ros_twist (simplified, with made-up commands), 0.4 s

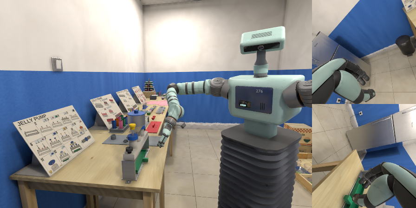R 518 -242 97, 36 -30 -89, 71 70 5, 23, tips 13 22 104, 18 58 105, 3 57 105. L 435 388 447, 1 0 -100, -100 9 0, 20, tips 12 -23 104, 17 -56 106, 3 -55 105. Base. Camera 987 438 467, -54 -82 -18, -84 55 -2

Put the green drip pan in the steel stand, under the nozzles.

right_twist: {linear: {x: -0.070, y: 0.028, z: 0.072}, angular: {x: 0.04, y: -0.04, z: -0.11}}
right_gripper: {position: 0.023}
right_thumb: {thumb_x: 0.000, thumb_y: 0.000, thumb_z: 0.000}
right_index: {index_x: 0.000, index_y: 0.000, index_z: 0.000}
right_middle: {middle_x: 0.000, middle_y: 0.000, middle_z: 0.000}
left_twist: {linear: {x: 0.000, y: 0.000, z: 0.000}, angular: {x: 0.00, y: 0.00, z: 0.00}}
left_gripper: {position: 0.020}
left_thumb: {thumb_x: 0.000, thumb_y: 0.000, thumb_z: 0.000}
left_index: {index_x: 0.000, index_y: 0.000, index_z: 0.000}
left_middle: {middle_x: 0.000, middle_y: 0.000, middle_z: 0.000}
cmd_vel: {linear: {x: 0.000, y: 0.000}, angular: {z: 0.000}}
